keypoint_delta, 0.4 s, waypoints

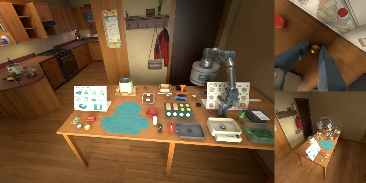R 852 934 924, 0 100 0, 99 0 12, 36. Base. Camera 1730, -4 55 84, 100 7 0

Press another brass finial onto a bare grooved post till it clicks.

R499504500500499499500499499 B500500500
